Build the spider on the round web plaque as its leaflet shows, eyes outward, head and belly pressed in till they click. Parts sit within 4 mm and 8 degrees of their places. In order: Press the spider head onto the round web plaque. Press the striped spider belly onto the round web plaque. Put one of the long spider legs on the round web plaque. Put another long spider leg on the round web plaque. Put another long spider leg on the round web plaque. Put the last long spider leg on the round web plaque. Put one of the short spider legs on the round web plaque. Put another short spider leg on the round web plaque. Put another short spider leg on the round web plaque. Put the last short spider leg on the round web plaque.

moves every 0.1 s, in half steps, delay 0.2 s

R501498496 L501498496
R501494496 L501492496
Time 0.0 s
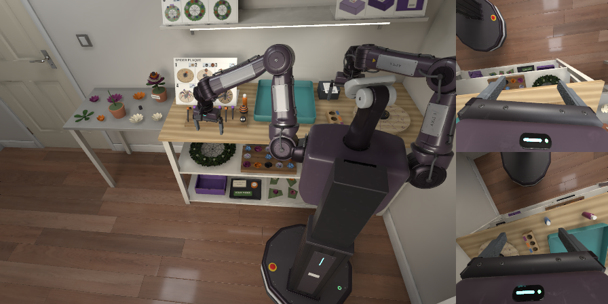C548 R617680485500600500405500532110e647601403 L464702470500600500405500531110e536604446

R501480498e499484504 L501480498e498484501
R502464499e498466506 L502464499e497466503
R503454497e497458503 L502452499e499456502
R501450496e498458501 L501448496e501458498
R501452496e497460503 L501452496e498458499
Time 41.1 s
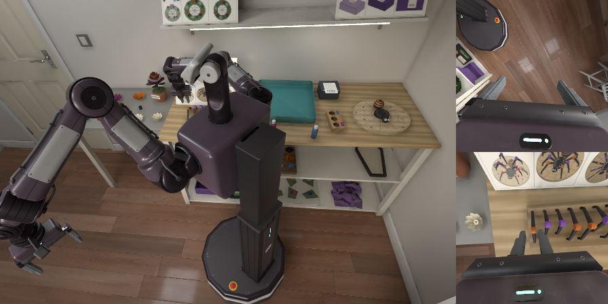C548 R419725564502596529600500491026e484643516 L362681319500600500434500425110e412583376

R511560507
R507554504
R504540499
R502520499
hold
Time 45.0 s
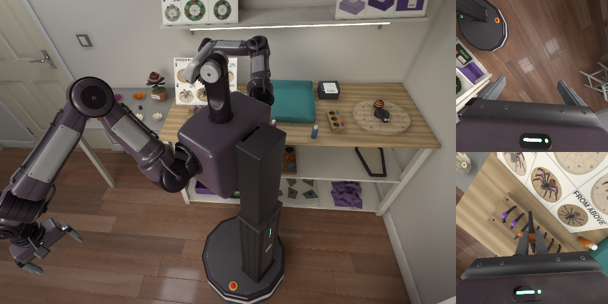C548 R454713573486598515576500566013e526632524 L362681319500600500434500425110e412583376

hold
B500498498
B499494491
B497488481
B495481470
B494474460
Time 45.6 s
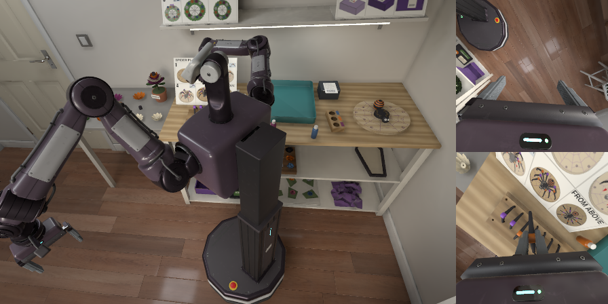C548 R458713574487598516577500564013e531632524 L361682322501600500432501426110e414583379

B492469452
B491464445
B489460438
B488456431
R503498497 B487454427
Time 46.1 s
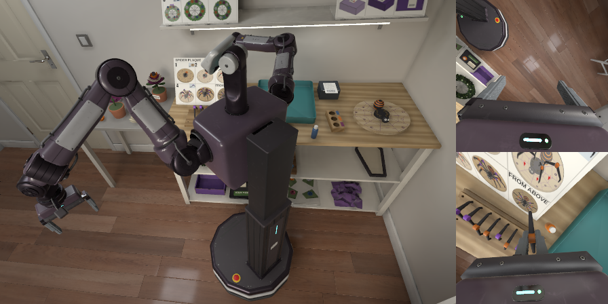C548 R505713587490598517587500549013e571632525 L365681357500600500420500440110e428583405

B487452424
B486451422
B486450422
B486451423
B486452425
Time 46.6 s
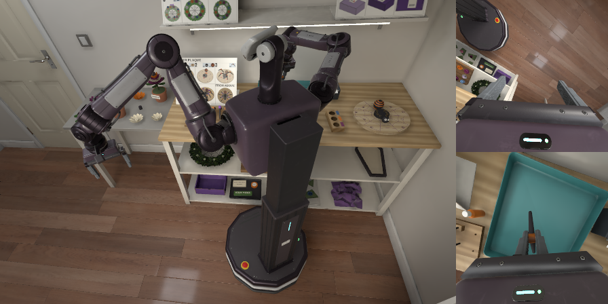C548 R583713590495598519597501523013e629632510 L383681409500600500406500465110e457583438

B487455428
B489458433
B490462440
B491466447
B493471455
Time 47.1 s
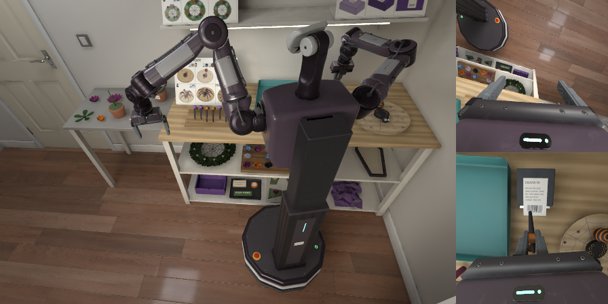C548 R656713571500598520600501495013e676632483 L414681451500600500400500492110e491583459

R497496497501500498500 B495477464
B496483474
B497490484
B499496494
hold
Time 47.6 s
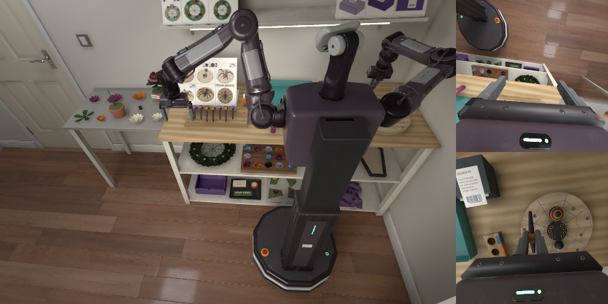C548 R690713554503598520598500481013e696632467 L434681470500600500400500506110e509583465

hold
hold
hold
hold
hold
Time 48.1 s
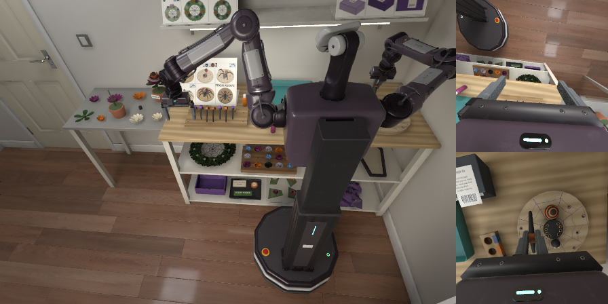C548 R690713553504598520598500481013e696632467 L434682470500600500400500507110e509583465

hold
hold
R508498486500494500500
R521500468500486500500
R547506448501472502500
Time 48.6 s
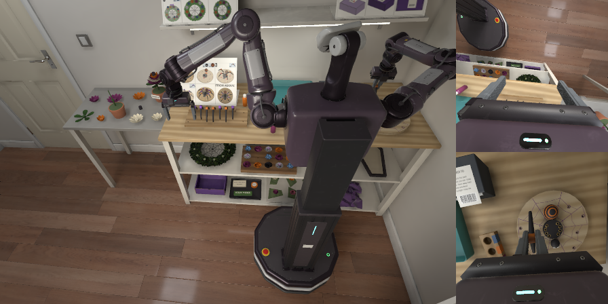C548 R691713553504598520598500481013e697632465 L434681470500600500400500507110e509583465

R573516436503458503500
R594532442505444505500e534538443
R604548457505434503500e516540477
R610560475506434502500e501534511
R605564486508442502500e490534539
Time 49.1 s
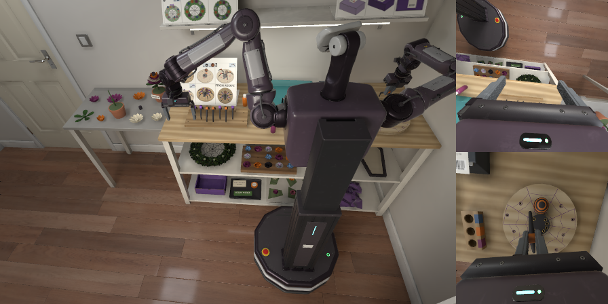C548 R709718539493597522598503519013e705639451 L434681470500600500400500507110e509583465

R581560474508460500500
R549548457507480498500
R490512444
R438484444504498499500
R439484463
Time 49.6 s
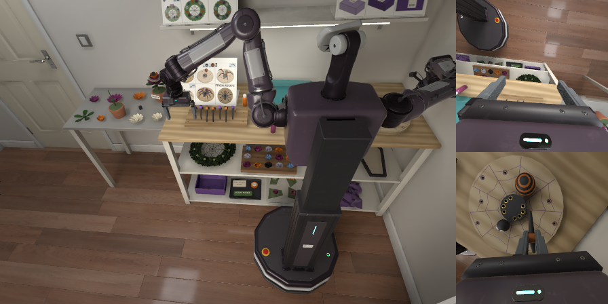C548 R730734532484596523584501554013e707645449 L435681471500600500400500507110e509583465

R468504481
R488510497
hold
hold
hold
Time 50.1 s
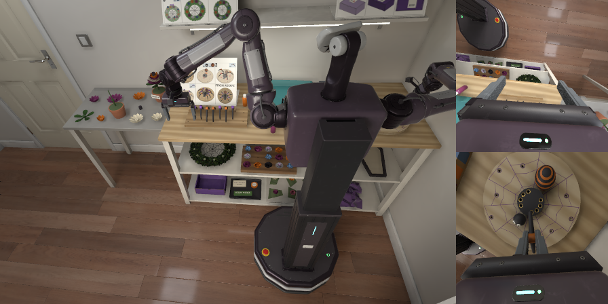C548 R720733525484596524584500555013e709647440 L434681470500600500400500507110e509583466

hold
hold
hold
hold
hold
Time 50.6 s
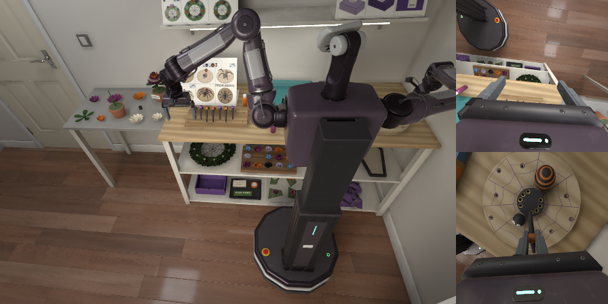C548 R720733525484596524584500555013e709647439 L434681470500600500400500507110e509583466

hold
hold
R498506499502500499500
R498514501
R498518499502502499500
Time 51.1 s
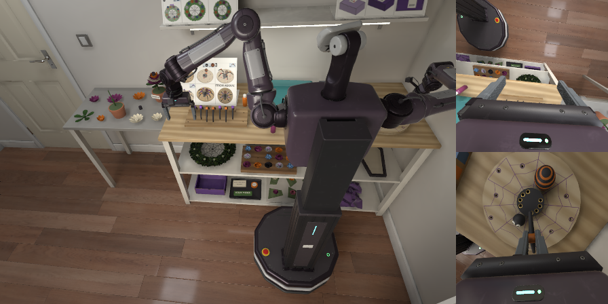C548 R720734525484596525584500555013e709647439 L434681470500600500400500507110e509583466

R499520498
R499518498
R499516498
R498516499
R498514499
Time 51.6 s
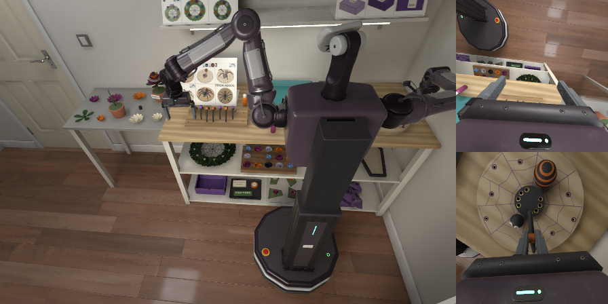C548 R720739525485595526584499554013e709648440 L434681470500600500400500507110e509583466

hold
hold
R501502498
hold
R499502498500500500518
hold
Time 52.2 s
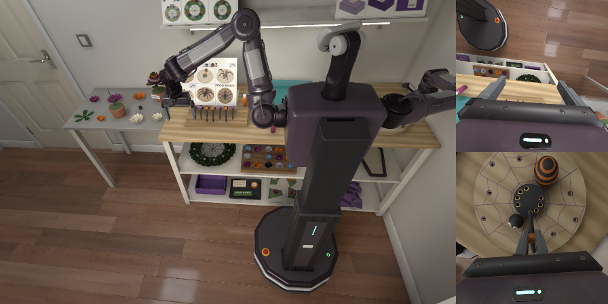C548 R720741525485595526584499554013e709648441 L434681470500600500400500507110e509583466

hold
hold
hold
hold
hold
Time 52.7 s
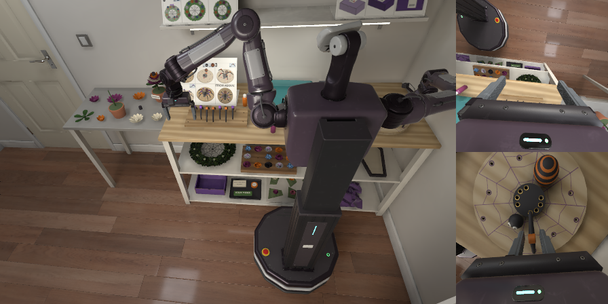C548 R720742526485595526584499554031e709648441 L435681470500600500400500507110e509583466

hold
hold
R501498498
hold
R499496498
R499484498
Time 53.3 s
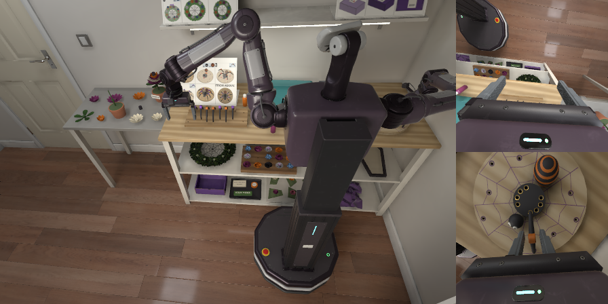C548 R720742525485595526584499554031e709648440 L434681470500600500400500507110e509583466

R498468499
R498454499
R497446505
R487456540493500502500
R477472581487502503495
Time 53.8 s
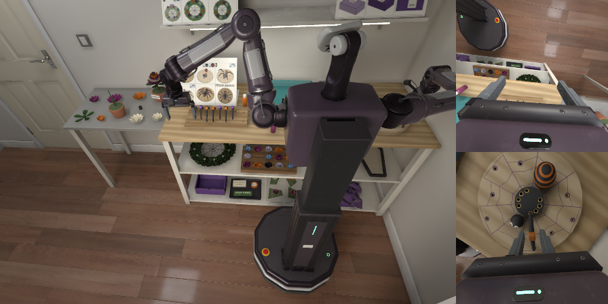C548 R720734526485595526584499554031e709647439 L434681470500600500400500507110e509583466

R460484605481520501500
R447488608478544496500
R421492589481562493500
R401494563486574490500
R392498540492578490500
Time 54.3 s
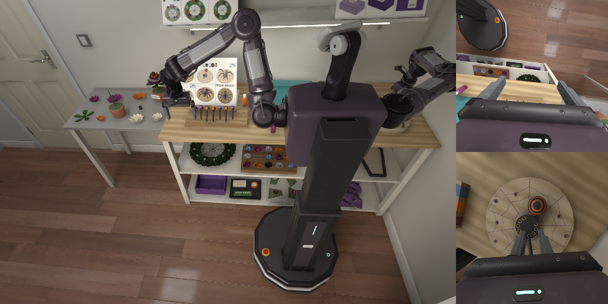C548 R710728550489598514594506533026e695644471 L435681471500600500400500507110e509583466

R387502528499580487500
R384506523507582487500
R382506523513578489500
R384502525519572491500
R384496532521564491500e437500550
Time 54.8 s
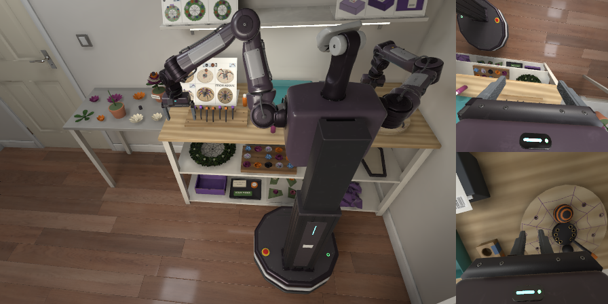C548 R679729560509599514592497460026e686646481 L434681470500600500400500507110e509583465

R395492538516544494500e416486561
R412486545507524498500e409490555
R442486539502510501500e425498540
R469490525
R491492512
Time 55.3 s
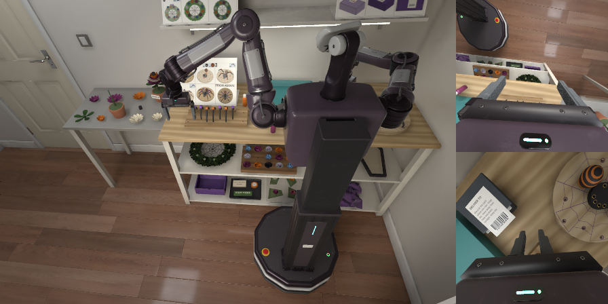C548 R651727571522596519567500426026e667645494 L434682470500600500400500507110e509583465

hold
hold
hold
hold
hold
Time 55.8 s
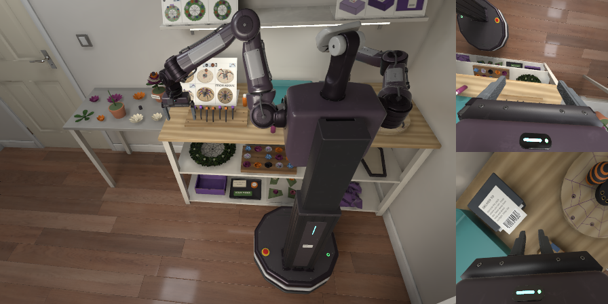C548 R649726574522596519567500425026e664645495 L434681470500600500400500507110e509583465

hold
R503502497
hold
hold
hold
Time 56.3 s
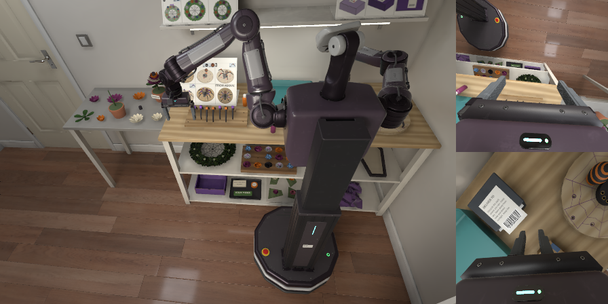C548 R649727574522596519567500426026e664645495 L434681470500600500400500507110e509583465

B500502502
B500506510
B500513522
B500520534
B500526544
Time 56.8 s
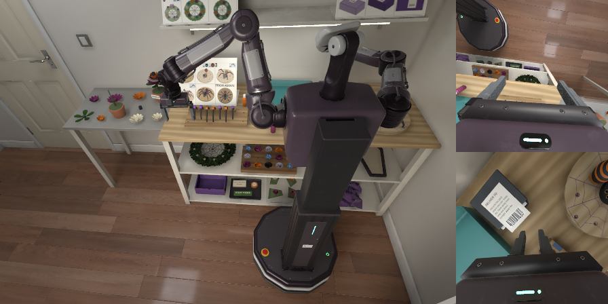C548 R642727576521596520569500428026e659645498 L431681466500600500400500503110e505583463

B499531552
R497496497 B498536560
B498539567
B498542572
B498544575
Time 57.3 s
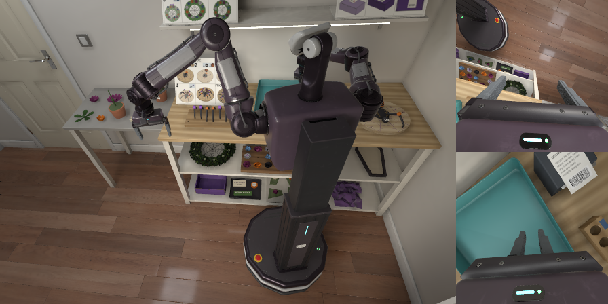C548 R587727586516596524583500444026e621645513 L404681433500600500402500482110e478583446

B498545577
B497544576
B497544575
B498542571
B499538565
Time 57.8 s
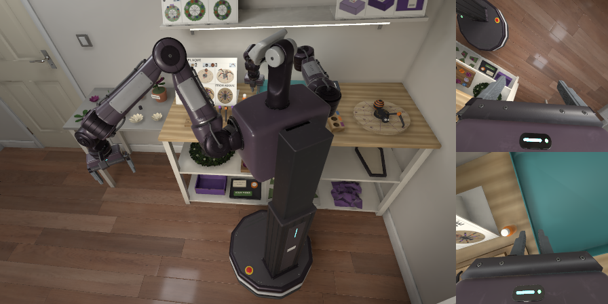C548 R512727579509596528595500470026e566645520 L380682381500600500411500455110e448583415

B499534558
B499529549
B499523540
B500517529
B500511518
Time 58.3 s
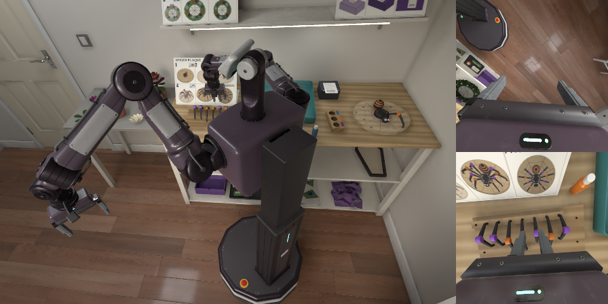C548 R461727561503596529600500491026e526645515 L374682340500600500422501437110e433583388

B500504508
hold
hold
hold
hold
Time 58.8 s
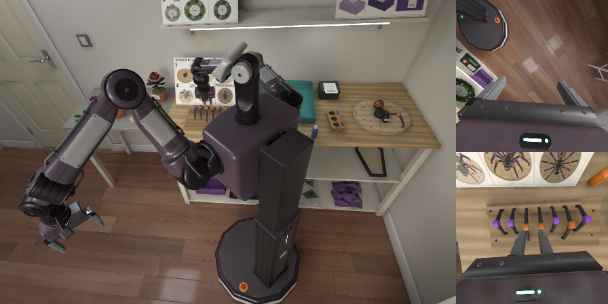C548 R454727558502596529600500494026e520645513 L374681334500600500424500434110e431583383

hold
hold
hold
hold
R519508507500502500500
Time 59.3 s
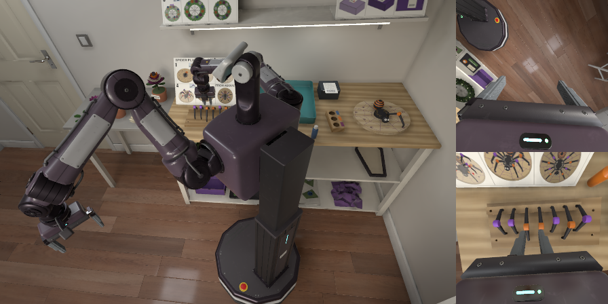C548 R453727558502596529600500494026e520645513 L374682333500600500424500434110e431583383

R531516514500504500500
R533520515500504500500
R529520514500504500500
R519514507
hold
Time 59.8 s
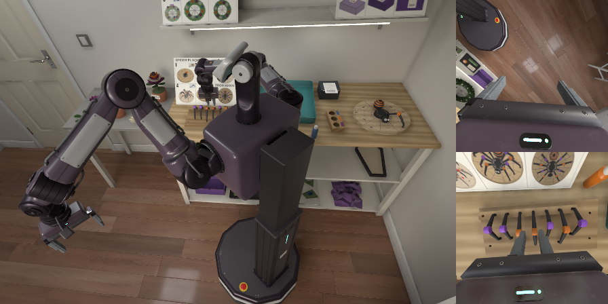C548 R459731561503596529600500491026e524647515 L374681333500600500424500434110e431583383

hold
R502498499
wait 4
R502508499499500502500
R501518496
R501530496
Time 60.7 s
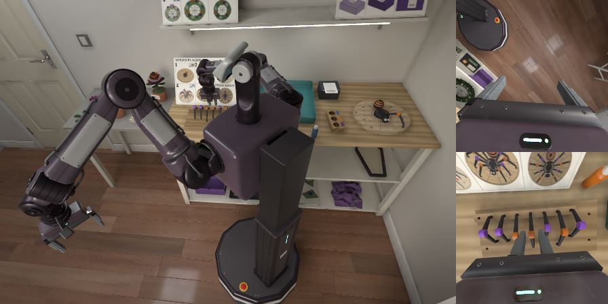C548 R460732562503596529600500491026e525647515 L374681333500600500424500434110e431583383

R501536498
R502532499
R502522499
R502510499
R504502499
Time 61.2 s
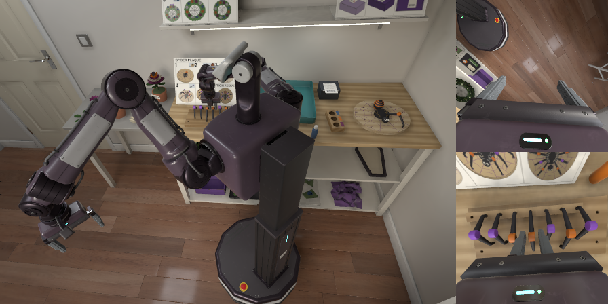C548 R460740561502596529600500491026e523652515 L374681333500600500424500434110e431583383

hold
R502498499500500500474
hold
hold
hold
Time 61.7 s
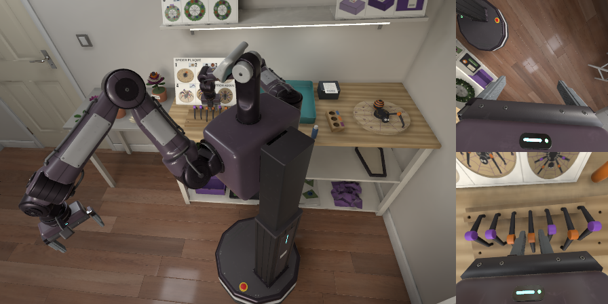C548 R460741561502596529600500491026e523652515 L374681333500600500424500434110e431583383

hold
hold
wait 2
R504484499
R504466499
R506444500
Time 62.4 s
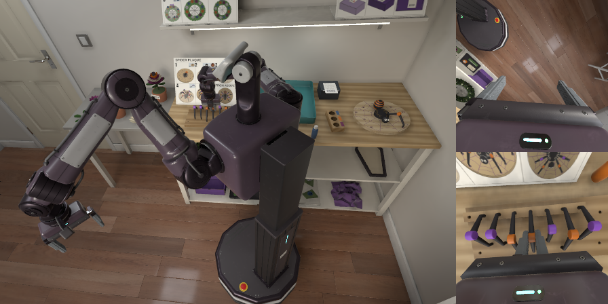C548 R460741561503596529600500491013e524651515 L374681333500600500424500434110e431583383

R516430500
R551428503e545452510
R592438506e582436511
R618464506e605454509
R630488507e615484503
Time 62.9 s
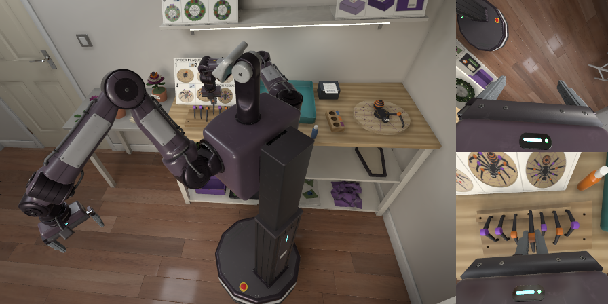C548 R467724562502596529600500491013e536639517 L374682333500600500424500434110e431583383

R632500508
R630502507
R630500507
R629498505
R629500503
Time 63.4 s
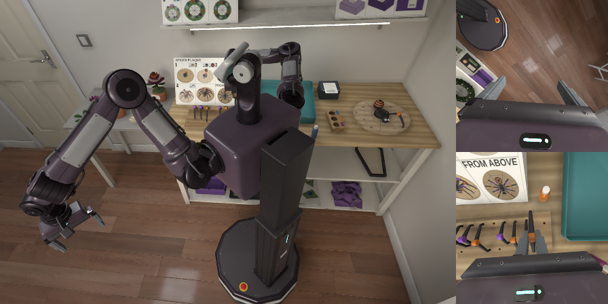C548 R503722564502596529600500491013e570639514 L374681334500600500424500434110e431583383

R632500502
R629500499500504500500
R629498499500508500500
R629498497500510500500
R630500493500514500500
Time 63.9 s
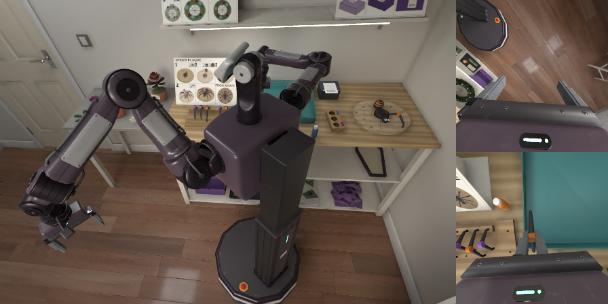C548 R538722565502596529599501489013e597648500 L374681333500600500424500434110e431583383

R631500491499516498500
R629500489499516498500e544520441
R628500486500518500500e541504440
R628500484500518500500e536488443
R629498482501518498500e530474448
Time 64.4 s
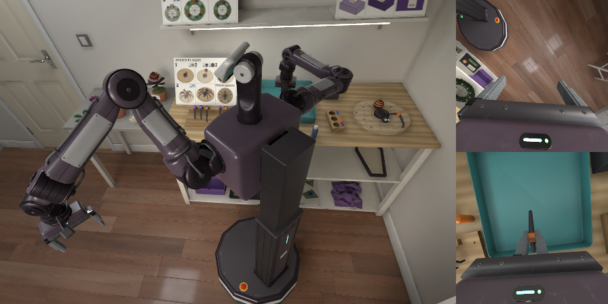C548 R574722563506596527597501476013e612655482 L374681334500600500424500434110e431583383

R629498482501518498500e525460451 Le502500501
R627498480500518500500e518456455
R627496480500518500500
R627496480502516499500
R626498477502514499500
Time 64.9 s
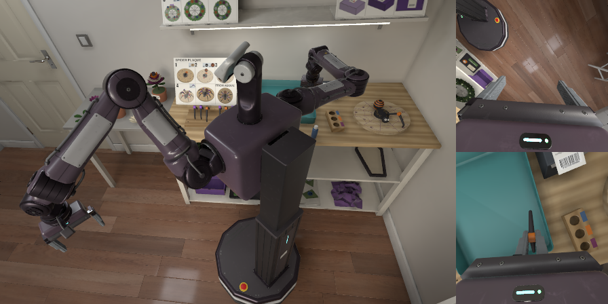C548 R610722558511596525591500459013e618646469 L374681334500600500424500434110e431583383

R618500477500514500500
R604498482500512500500
R574498486e501504496
R544498489501504498500
R520498495
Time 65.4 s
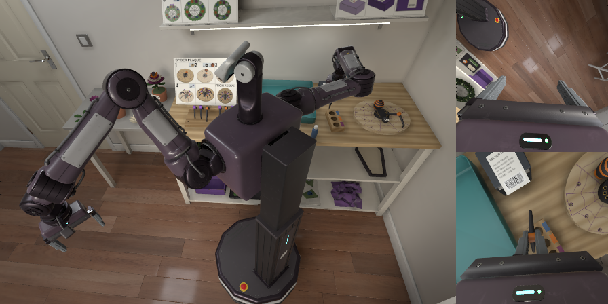C548 R642722554514596524586501448013e619645465 L374681334500600500424500434110e431583383

hold
hold
hold
hold
R497496495
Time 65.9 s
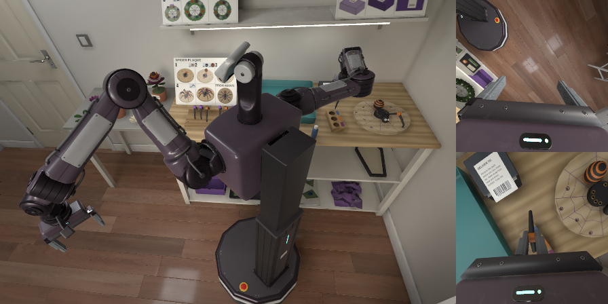C548 R646722553515596524585500447013e619645465 L374681334500600500424500434110e431583383

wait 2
R499498498
R499498498
hold
B499498495
B495492481
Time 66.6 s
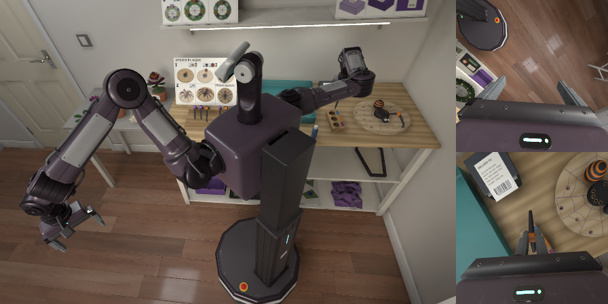C548 R645722553515596524585500447013e619645465 L374681334500600500424500434110e431583383

B489485463
B485480451
B485479449
B488482456
B492489472
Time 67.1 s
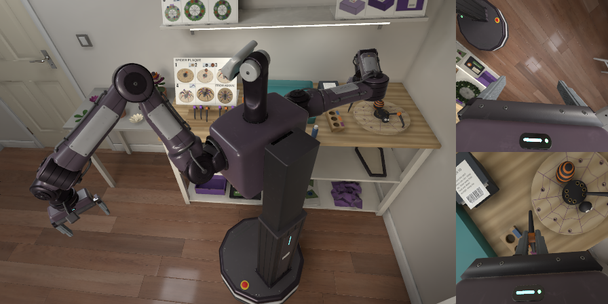C548 R672722537518596522578500438013e638645450 L376681351500600500417500444110e440583395

hold
hold
hold
hold
hold
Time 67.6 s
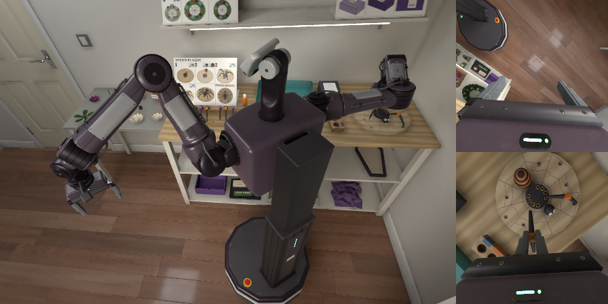C548 R685721526519596521574500432013e644645445 L378682361501600500414500450110e443583399

hold
hold
hold
hold
hold
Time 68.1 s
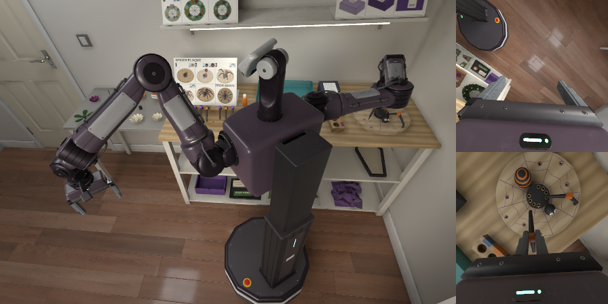C548 R686723527519596521574500432013e644645445 L379681362500600500414500450110e444583399

R509508498
R519522499
R531536500
R539544500
R535536501
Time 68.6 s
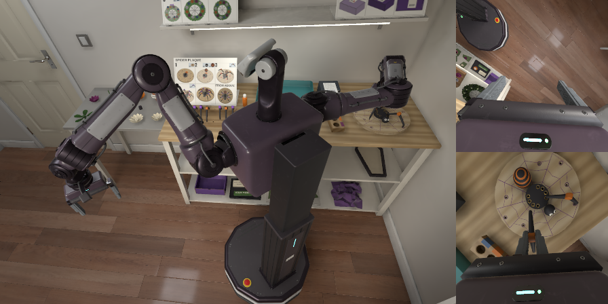C548 R689726527519596521574500432013e644646448 L379681362500600500414500450110e444583399

R523522500502500499500
R509510496
hold
hold
hold
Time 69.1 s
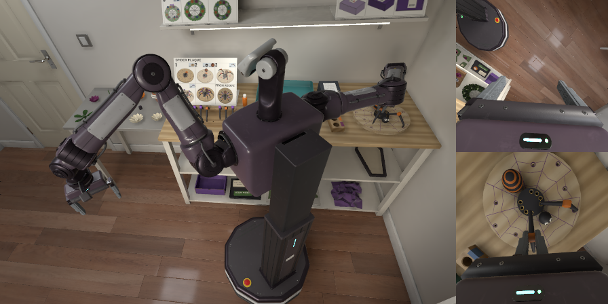C548 R695733527519596522574500432013e643647451 L379681362500600500414500450110e443583399

hold
hold
hold
hold
R501504498
R501514498501500498500
